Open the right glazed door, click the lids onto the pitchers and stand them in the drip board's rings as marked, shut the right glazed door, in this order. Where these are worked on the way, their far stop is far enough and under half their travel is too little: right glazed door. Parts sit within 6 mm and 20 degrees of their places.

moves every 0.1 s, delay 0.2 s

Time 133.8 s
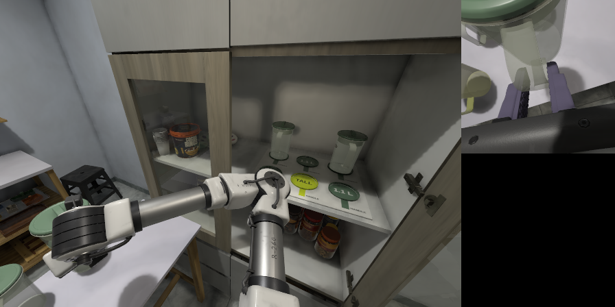C529 R415601311448578536557500582021e527570328 E514529

R537458513500508500500
R540461513500508500500
R543464514500507500500
R544467515501507500500e533501484
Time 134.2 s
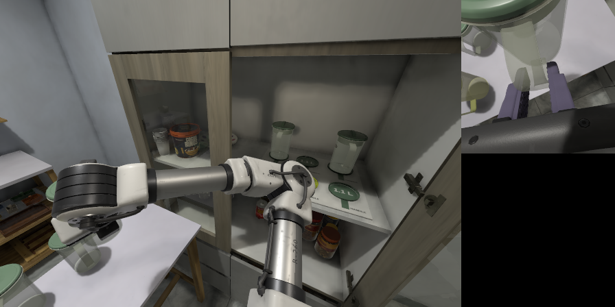C529 R432581316454578542567500574021e539563323 E514529

R547470517501507500500
R548474518500507500500
R550476518500507500500
R551479519500507500500e541499468
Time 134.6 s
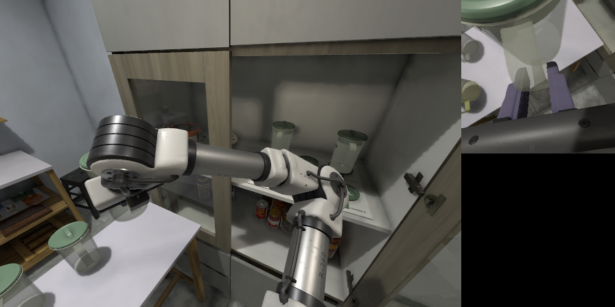C529 R451568322458578547574500567021e553563315 E514529

R552482520500507500500e540501466
R553484520500507500500e535507469
R552487521501507500500e534505465
R552489522501507500500e531504464
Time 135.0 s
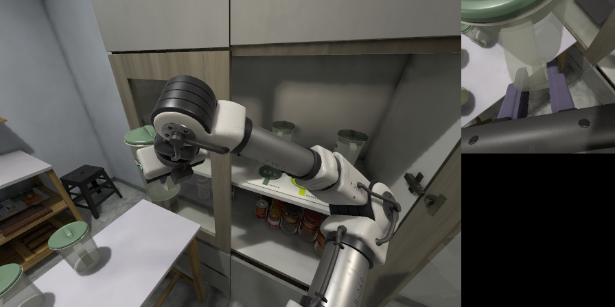C529 R469561329462578550580500560021e568565303 E514529

R553491522501507500500
R553493522500507500500e522509471
R552496524500508500500e521503467
R552498524501509500500e518505470
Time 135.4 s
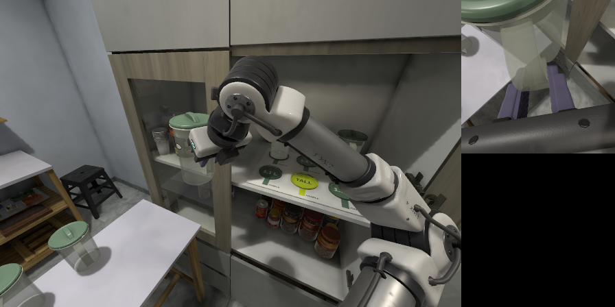C529 R491556339467578553585500552021e580568290 E514529

R552500525501509500500
R551502526500509500500
R551504527500510500500
R550505528501510500500
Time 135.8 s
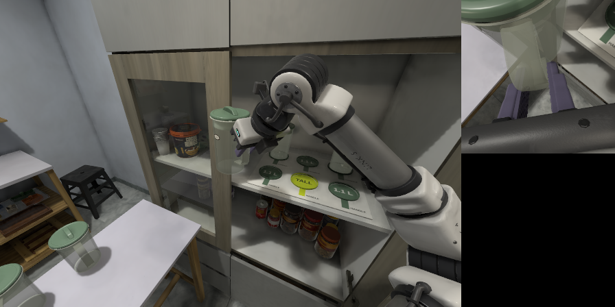C529 R513556349474578557591500542021e586571280 E514529

R549507529501511500500
R549509530500512500500
R548511530500512500500
R546512531501512499500e501507500
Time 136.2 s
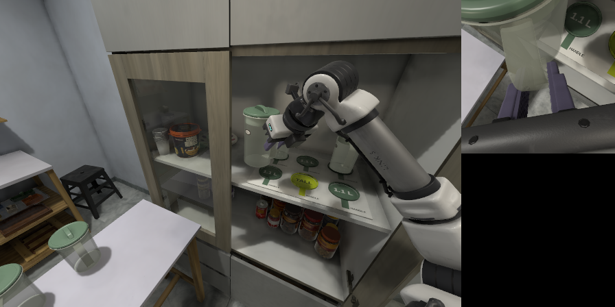C529 R537559363484578560597500525021e588574276 E514529

R545514533501513499500e499507505
R544515534501514500500
R542517535501515500500
R540518536501516500500
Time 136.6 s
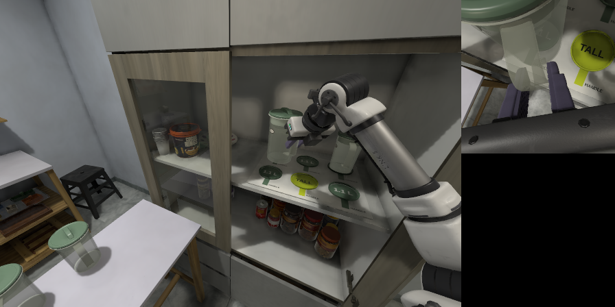C529 R554564375494578562600500510021e588577277 E514529

R538519537501516500500
R537520538501516499500
R535521539501517499500
R532522540501517500500
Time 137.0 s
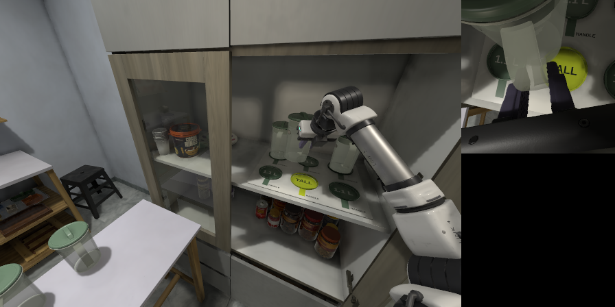C529 R571572390508578562599500487021e586577282 E514529

R529522542501516500500
R526521541500515499500
R519516535501511499500
R512510527501506499500
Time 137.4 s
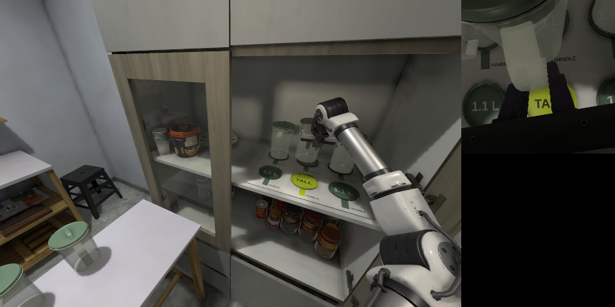C529 R585582407522578558593500464021e578576294 E514529

R506505516501503500500
hold
hold
hold
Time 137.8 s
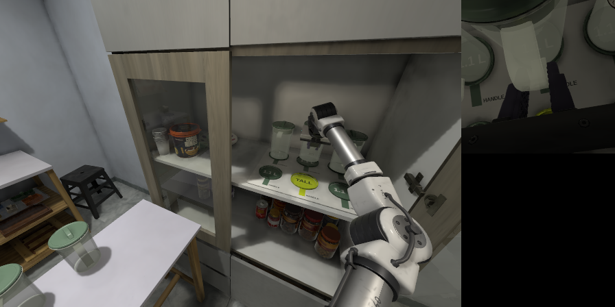C529 R591586416528578555590500456021e574575300 E514529

hold
R499499500501500499500
R499503500
R500510500
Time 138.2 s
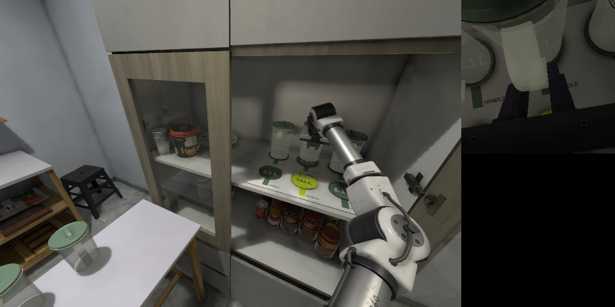C529 R590586416528578556590499456021e574575300 E514529

R500514501
R500511501
R500507500
R500506500
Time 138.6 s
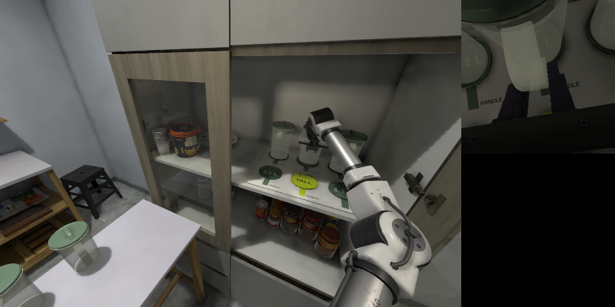C529 R590591416528578556590499456021e575578299 E514529

R500505500
hold
hold
R501502499
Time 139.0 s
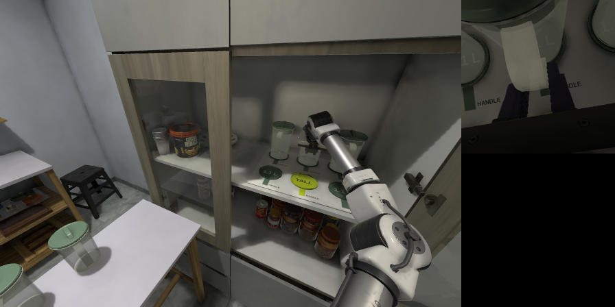C529 R590593416528578556590499456021e575579299 E514529

R501504499
hold
hold
hold
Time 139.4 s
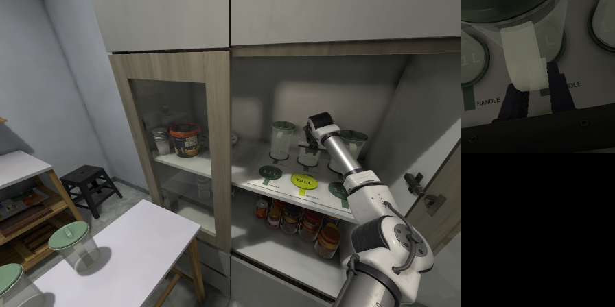C529 R590593416528577557590500456021e576580298 E514529

R500500500500500500500
hold
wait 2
R500501501500500500530
hold
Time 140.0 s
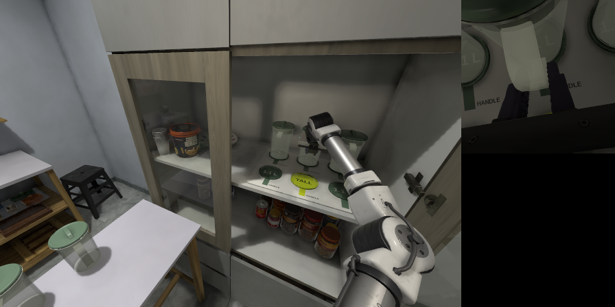C529 R590593416528577557590500456021e576580298 E514529

hold
hold
hold
R500500500
hold
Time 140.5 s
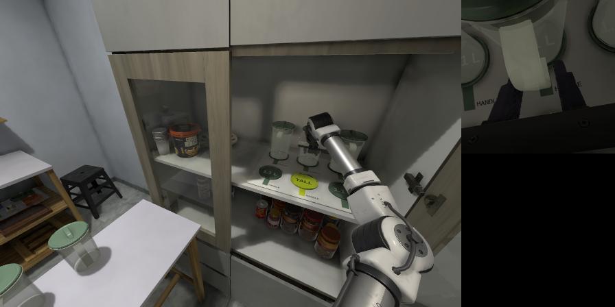C529 R590593416528577557590500456050e576580298 E514529

hold
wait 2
R494496487499500500500
R486491474
R473490469499498500500
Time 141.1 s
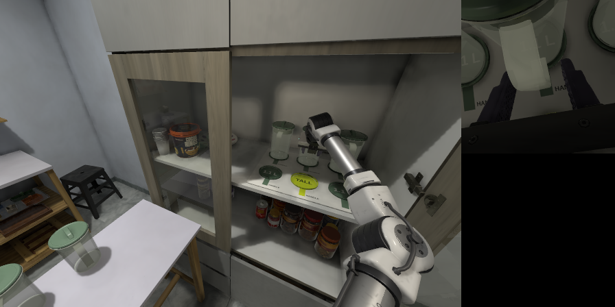C529 R589593414528577557590500456051e577580296 E514529

R460493471499495501500
R452497475499492501500
R449500477499491501500
R447502479499491500500
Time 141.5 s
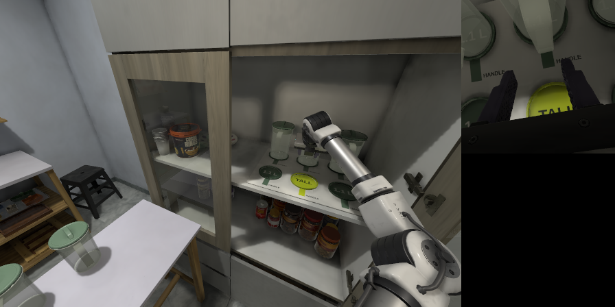C529 R574590402524578558593500462051e583581289 E514529

R446504480499491500500
R446505480499490500500
R447505481499490501500
R446506481498490501500e497506506
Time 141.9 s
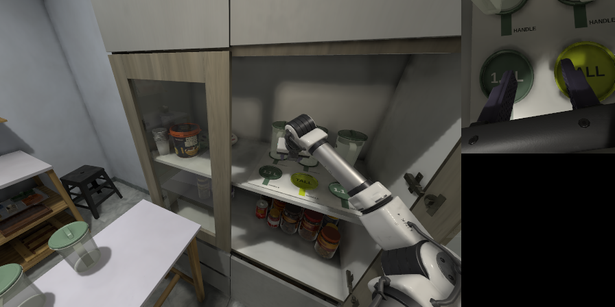C529 R555591395518578560596499473051e584582287 E514529

R446507481498490501500e495506509
R446508482499489500500e495506509
R446509482499489500500
R446509483499489500500
